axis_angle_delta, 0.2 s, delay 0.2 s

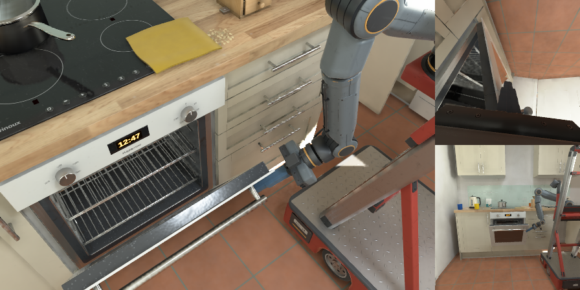R 231 510 587, 30 75 -58, -95 30 -11, 0. Camera -188 947 1515, 52 -37 -77, -59 -81 -1

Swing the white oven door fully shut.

position: 9.2 0.5 3.2; rotation: -0.05 -0.13 -0.99 15.8; gripper: 0.0
